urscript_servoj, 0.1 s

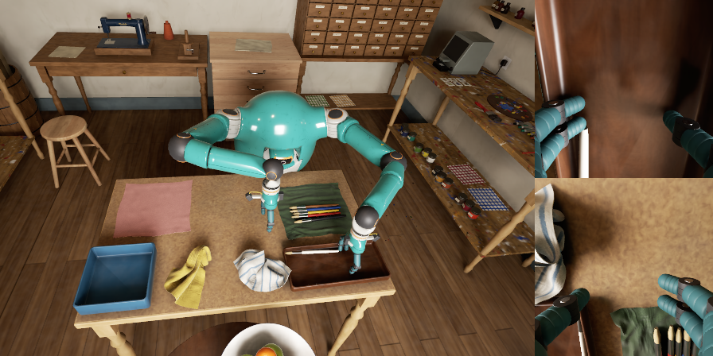R joints 128 62 -84 111 -77 84 76, 477 -105 98, 6 0 -100, -100 1 -6, 68, tips 0 -43 145, 12 42 147, -12 42 147. L joints 111 54 -76 74 -86 88 45, 620 174 24, 1 -1 -100, 100 1 1, 77, tips 0 48 145, 12 -46 146, -12 -46 147. Torso joints 371. Base. Camera 1189 -264 1000, -71 14 -69, 13 99 7
servoj([2.2279, 1.0837, -1.4699, 1.9318, -1.3487, 1.4682, 1.3262]) # right
rq_move(118) # right
set_thumb([0.000, -0.043, 0.145]) # right
set_index([0.012, 0.042, 0.147]) # right
set_middle([-0.012, 0.042, 0.147]) # right
servoj([1.9367, 0.9403, -1.3239, 1.2940, -1.5073, 1.5272, 0.7941]) # left
rq_move(99) # left
set_thumb([0.000, 0.048, 0.145]) # left
set_index([0.012, -0.046, 0.146]) # left
set_middle([-0.012, -0.046, 0.147]) # left
set_torso([0.371])
set_base([0.000, 0.000, 0.0000])

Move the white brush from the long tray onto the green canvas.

rq_move(117) # right
servoj([1.9412, 0.9252, -1.3248, 1.2934, -1.5085, 1.5278, 0.8083]) # left
rq_move(97) # left
set_thumb([0.000, 0.048, 0.146]) # left
set_index([0.012, -0.047, 0.147]) # left
set_middle([-0.012, -0.047, 0.147]) # left
